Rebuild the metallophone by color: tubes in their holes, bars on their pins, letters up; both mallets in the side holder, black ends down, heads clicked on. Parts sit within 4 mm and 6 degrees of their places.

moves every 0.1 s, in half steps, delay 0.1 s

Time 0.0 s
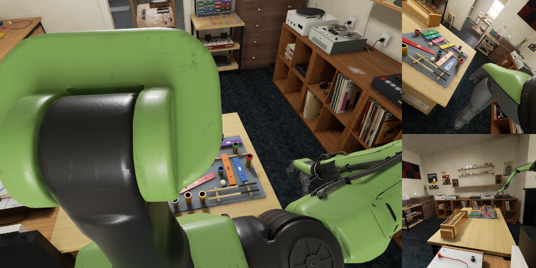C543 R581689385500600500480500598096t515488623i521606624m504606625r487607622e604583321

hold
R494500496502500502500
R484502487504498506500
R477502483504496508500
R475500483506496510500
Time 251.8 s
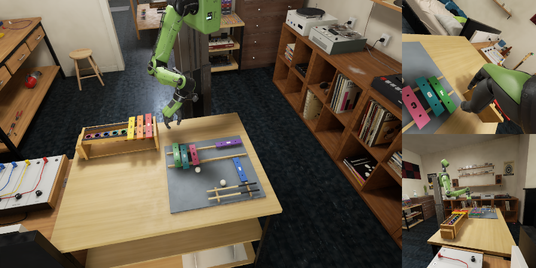C543 R457701485501600504416504445021t516522624i515572625m506544574r490541566e433660557

hold
hold
R512522508502498496500t499498500i500502500
R524548520504494491500t499490500i500511500
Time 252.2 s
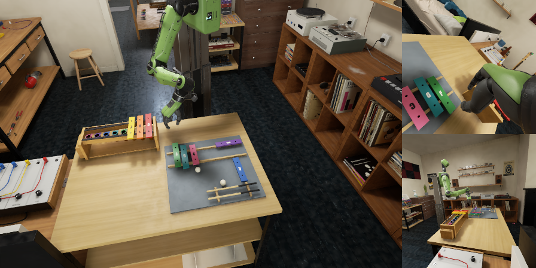C543 R456701485501600504416503446021t516522624i515572625m506544574r490541566e432660557

R533570529508492488500t499481500i500519500
R539578534509492486500t500475500i500524500
R542584537509492486500t500476499i500524498
R540580537507490486500t500483498
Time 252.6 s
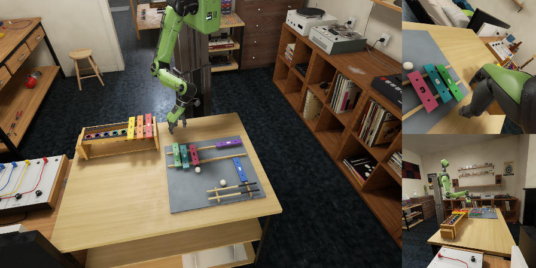C543 R462714491509599509420513442047t515505625i515590626m506544574r490541566e436664563

R534568531506492487500
R528552526504494491500
R517528515
hold
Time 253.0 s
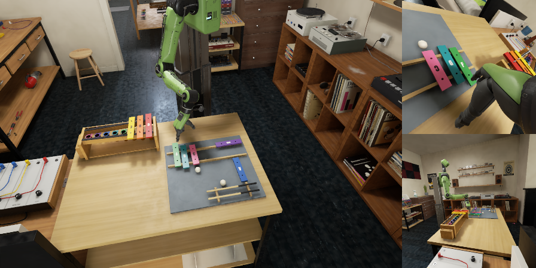C543 R470729498517597515425523438071t515488623i515605624m506544574r490541566e441668569

R502500501500500500500
R500500500t501500500
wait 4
R500502500
R501512498
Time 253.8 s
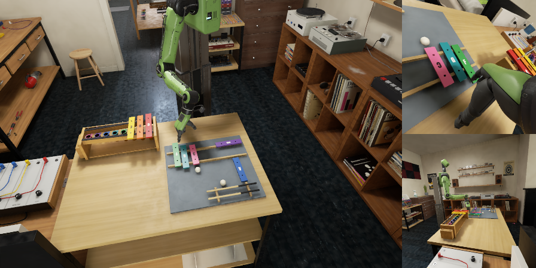C543 R471730498518597515425523438071t515488623i515605624m506544574r490541566e441669570

R501522498501498498500
R502526501
R500524500501498498500
R492514498500500500500
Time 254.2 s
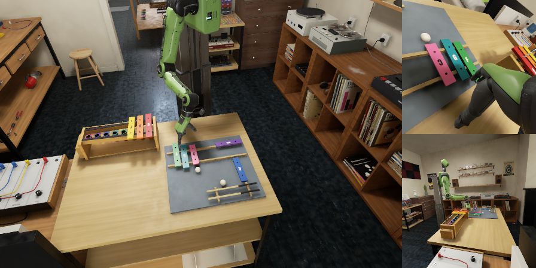C543 R471735498519597516426525437071t515488623i515606624m506544574r490541566e443669570

R484506497497502501500
R480502495496504503500
R480500495
R482500496498502504500
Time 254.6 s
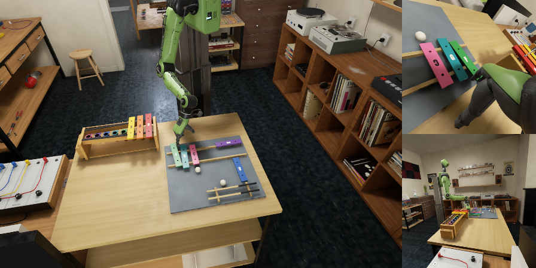C543 R468736497518597515425523438071t515488623i515605624m506544574r490541566e442669570

R482502496498504504500
R480502495
R482498496498502504500
R492484498
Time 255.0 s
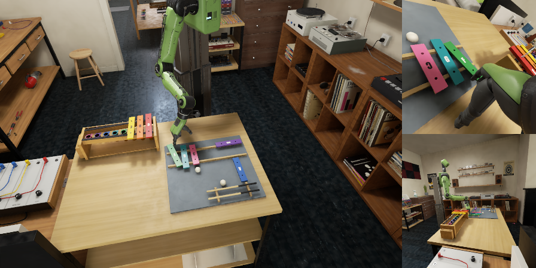C543 R464737496516598513423521439071t515488623i515605624m506544574r490541566e440668569

R502470501499502502500
R508462502499504502500
R509462500
R507476499
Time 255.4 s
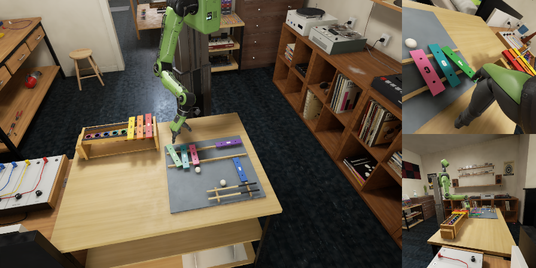C543 R464730496515598512422519441071t515488623i515606624m506544574r490541566e438667569

hold
R500500500
R500500500500500500500
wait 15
R486500493499504502500t499514502i500487502
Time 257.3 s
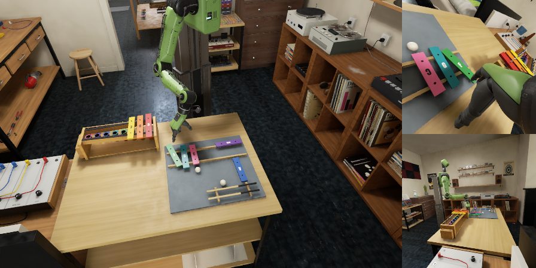C543 R464728496514598512422519441071t515488623i515606624m506544574r490541566e438667569

R470498484499510506500t499518502i500483502
R461498480498512508500t500517501i500484501
R463498480497512505500t500512500i500489500
R475498488496508503500t500513500i500489500
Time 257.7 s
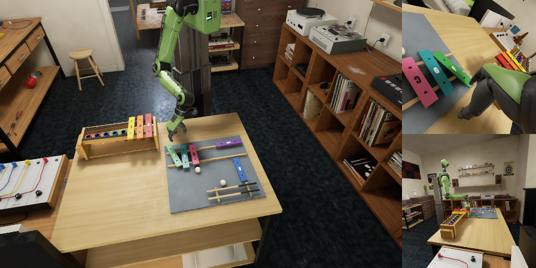C543 R458728493511599510417515446045t515505624i515588626m506544574r490541566e437666566

Rt500514500i500488500
Rt500506500i500489500
R500498500t500503500i500495500
Rt500502500i500497500 B500500501
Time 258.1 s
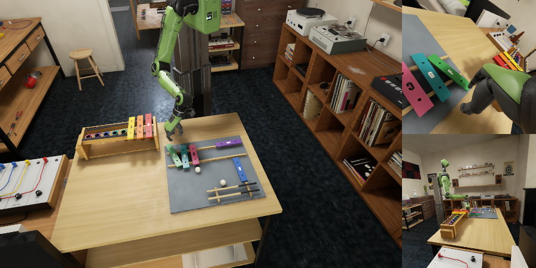C543 R456728492511599509416514448027t515518624i515575626m506544574r490541566e436665565

B500500510
Rt500501500i500496500 B500500526
R503498499t501507499i501490499m500500498r500500498 B500500544
Rt500501500i500499500m500500501r500500501 B500500555
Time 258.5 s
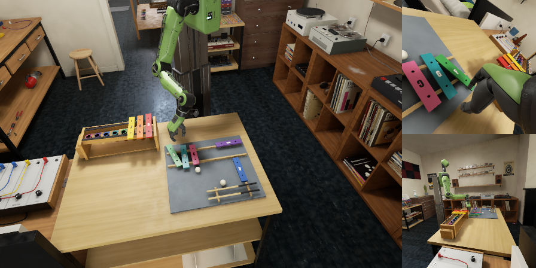C543 R463728490510599509418514444024t515519624i515573626m506544574r490541566e438665563

Ri500502500m500500501r500500501 B500500557
R502500501i499505500 B500500548
B500500532
B500500513
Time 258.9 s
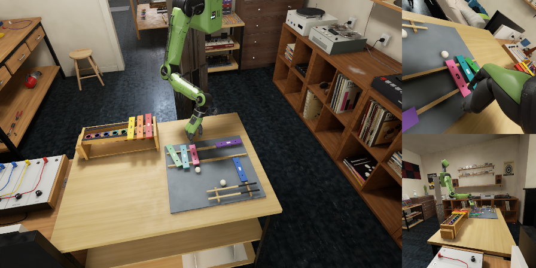C543 R486728487509599511428514432022t515521624i515573625m506544575r490541566e450665556

R496500502500500500500
R497500500
hold
hold
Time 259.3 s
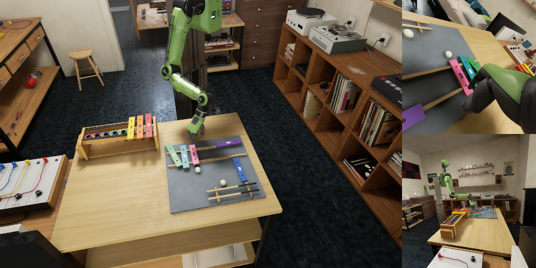C543 R487728488508599511429514431023t515520625i515573625m506544575r490541566e451665555

R498500499
R481500488498506503500
R461500475495512506500
R445498463494516508500
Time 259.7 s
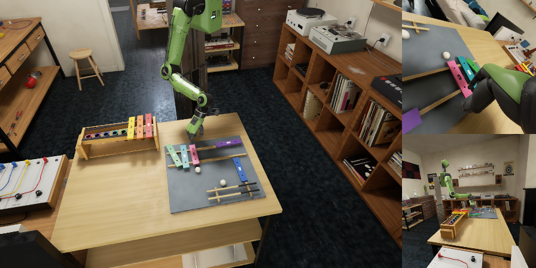C543 R484728486507599510426512433023t515520625i515573625m506544575r490541566e451665554

R434498457493520510500
R426500456491522511500
R424502457493522510500
R425506463491520508500
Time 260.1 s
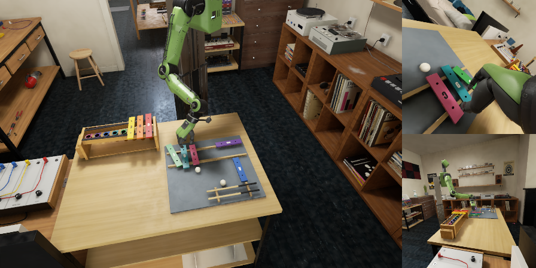C543 R469728476501600504417503445023t515520625i515573625m506544575r490541566e449661549

R427512470492518507500
R439520481495514504500
R454524490496510502500
R477514497499506502500
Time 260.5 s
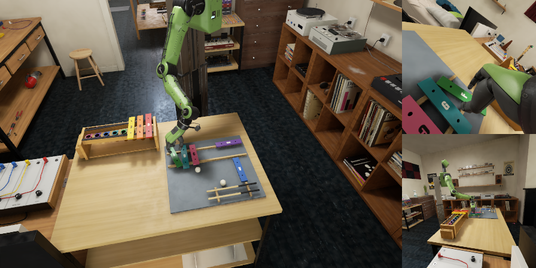C543 R456732470498600499411498455023t515520625i515573625m506544575r490541566e448658545

R493502500
hold
R499500502
R499502502
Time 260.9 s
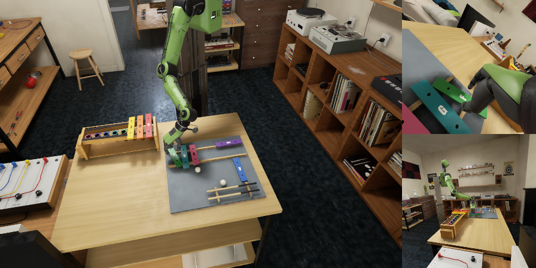C543 R454733470497600499410497457023t515520625i515573625m506544575r490541566e448658544

R500512500500500497500
R501522498501500496500
R501526498
R500522500502500497500
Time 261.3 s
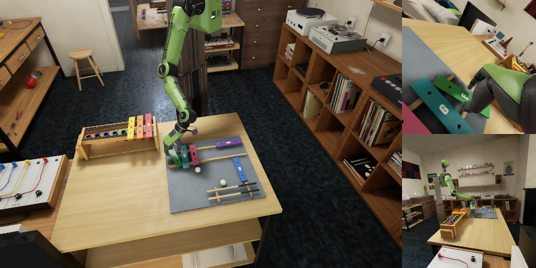C543 R454736470499600500410499457023t515520625i515573625m506544575r490541566e449658544

R500514500
hold
hold
hold
Rt500506500i500495500
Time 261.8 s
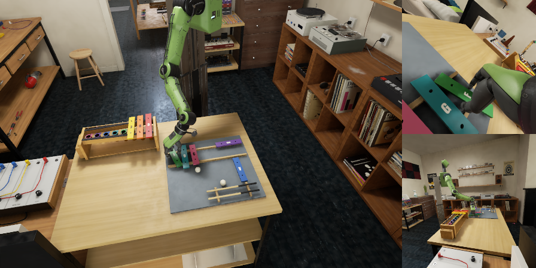C543 R454739470500600500410500457023t515520625i515573625m506544575r490541566e451658543

hold
Rt500506500
Rt500500499i500495500
Rt501515496i502485496m500500498r500500498
Rt503530489i504471489m500500497r500500497
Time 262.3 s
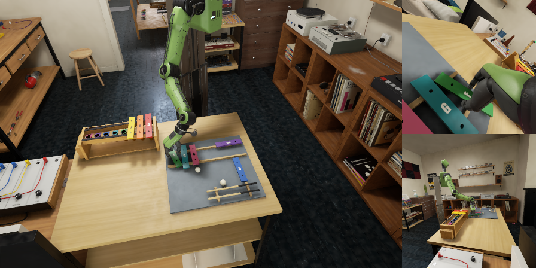C543 R454739470500600500410500457017t515525625i515570626m506544574r490541566e451659543

Rt504539483i506465483m500500497
Rt504537485i506467485m500500497r500500497
R502490501499500502500m500500497r500500497
R502476501498500503500t504534487i505468487m500500497
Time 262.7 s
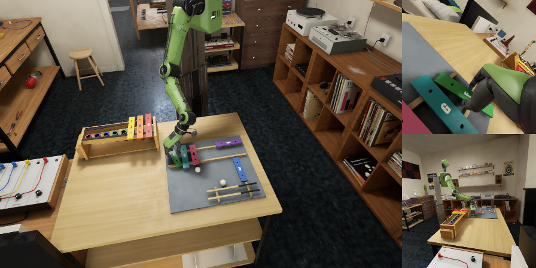C543 R453739470500600500410500457013t515527624i515567625m506544571r490541563e451659543

R511458496496496505500t504531489i504471489m500500497r500500497
R524438488499492504500t504527491i503475491m500500497
R540422480501488506500t503523493i504479493m500500497r500501497
R555416471502482504500t502518495i503483495m500500497r500501497
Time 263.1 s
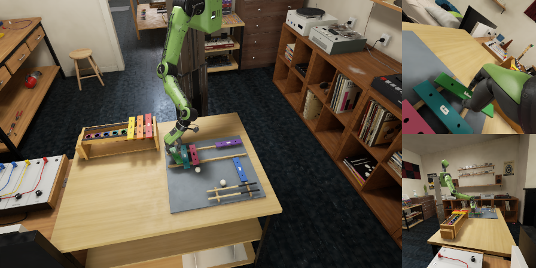C543 R456731469497600499411497454014t515527624i515567625m506544567r490541560e448657544

R563416470502480501500t501515496i501485496m500500497
R563414470502480501500t501514496i501486496m500501498r500501498
R558418477502480501500t501515496m500501498
R553426480500480500500t502518495i503483495r500501499
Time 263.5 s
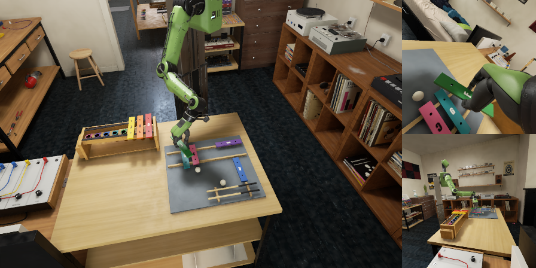C543 R468712463495600499418496442015t515526624i515568625m506544564r490542557e449655539

R538450486500486500500t502521494i503479493
R518476493t502523493i503478492
Ri503477492
Rt502524493
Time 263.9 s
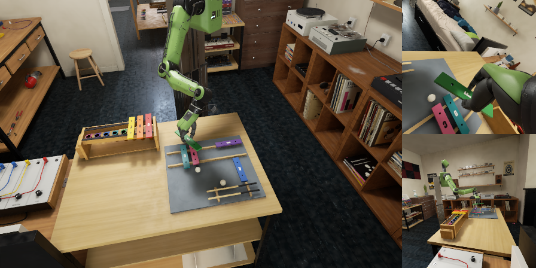C543 R476701460495600499425496434015t515526624i515567625m506545563r490543556e451653536

Rt502525492
R500500500500500500500
Rt502524493i504478493
B500500493
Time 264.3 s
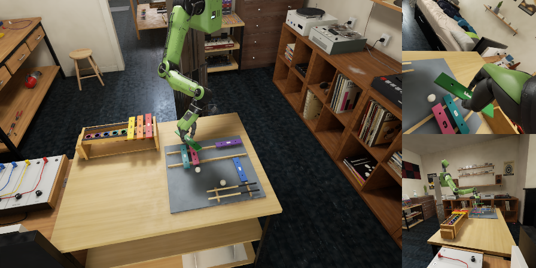C543 R476701460495600499425496434014t515526624i515567625m506545563r490543556e452653536

B500500480
Rt502522493i503479493 B500500465
Rt501520494i502480494 B500500452
R496500502i502481494 B500500442
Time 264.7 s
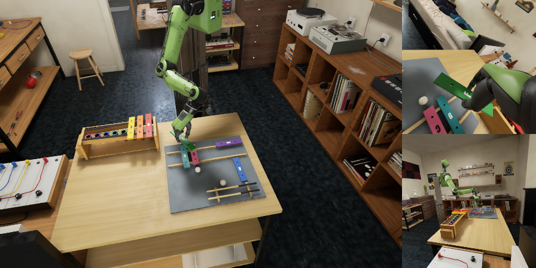C543 R467701461495600500421496439014t515527624i516568625m506545563r490543556e446653539

Rt501519494 B500500433
Rt502518495i503482495 B500500428
R500498500 B500500426
B500500426
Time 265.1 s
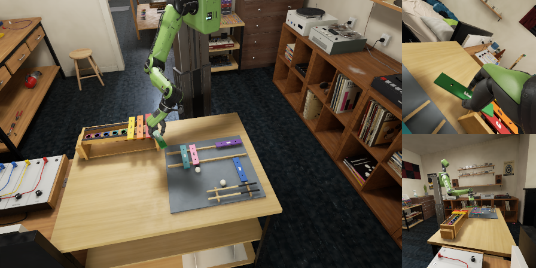C543 R434702469495600501411496455015t515526624i515568625m506545563r490543556e429653549

B500500429
B500500435
B500500444
B500500456
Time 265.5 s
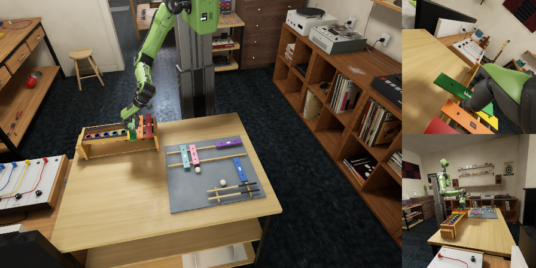C543 R400702484495600501403496475015t515527624i516568625m506545563r490543556e413653564

B500500469
R504498498 B500500483
hold
hold
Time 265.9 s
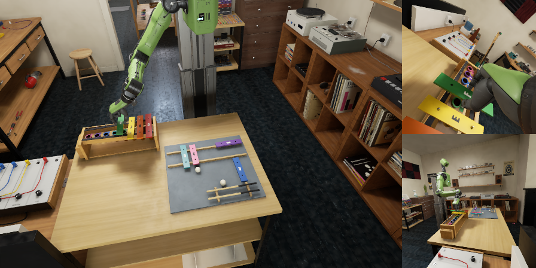C543 R386702494496600502401496485015t515527624i516568625m506545563r490543556e406653572

hold
hold
hold
R497520508
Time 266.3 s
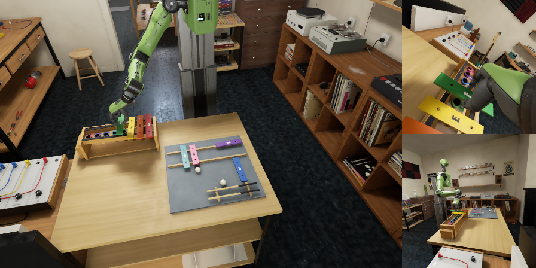C543 R386701494496600502401496485015t515527624i516568625m506545563r490543556e407653572

R495538514502500498500
R497530510
hold
R502500500
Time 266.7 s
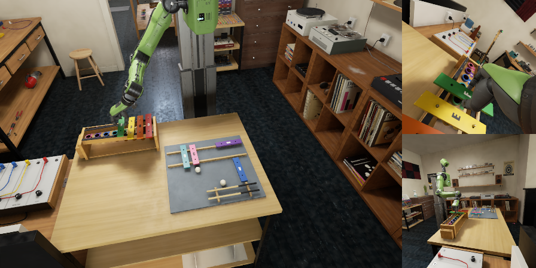C543 R385707496497600503401497485015t515527624i516568625m506545563r490543556e407654573

hold
hold
hold
R500504500
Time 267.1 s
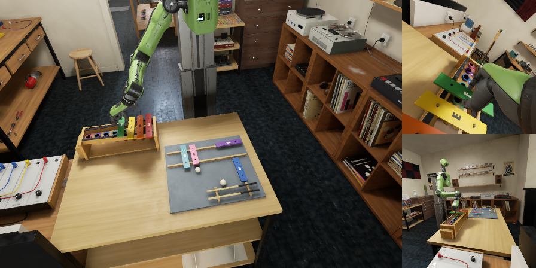C543 R386707496497600503401497485015t515527624i516568625m506545563r490543556e407654573

R500510500500500498500
R500512500
R500512500498500498500
R500516500
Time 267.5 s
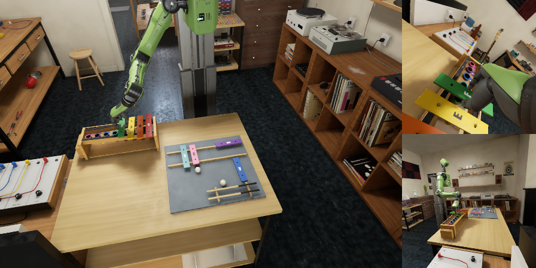C543 R385709496498600503401498485015t515527624i516568625m506545563r490543556e408655573

R500520502496500498500
R500512502
hold
hold
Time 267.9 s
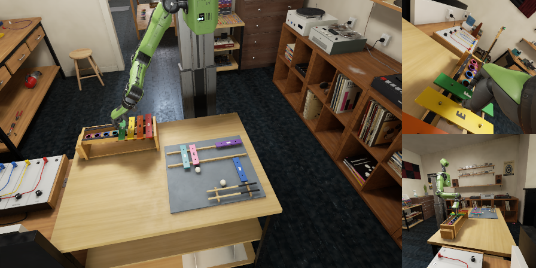C543 R385712496499600501401499485015t515527624i516568625m506545563r490543556e408655574

R502500500t502513497i501487497
Rt501504499i501495499
Rt500499500i500501500
R500498500t500498500i501502500
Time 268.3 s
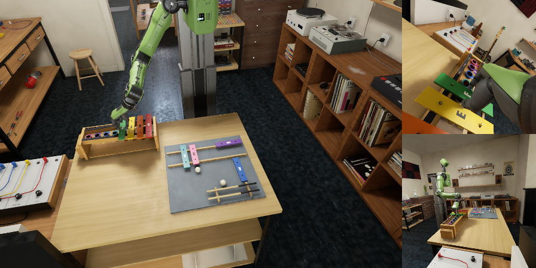C543 R385713496499600501401499485015t515526624i515568626m506545563r490543556e408655574

Rt500497500i500503500
Rt500497500
Rt500497500i500502500
Rt500496500i500500499
